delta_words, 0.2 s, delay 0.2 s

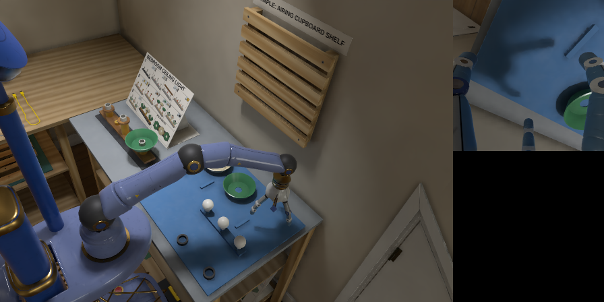R 274 1104 818, 0 100 0, -69 0 73, 142, tips 0 -83 147, 71 41 146, -71 41 146. Base. Camera 1200, 6 70 71, 100 -8 0

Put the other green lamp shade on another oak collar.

R right 0 close 1t500500500i500500500m500500500 B499535500
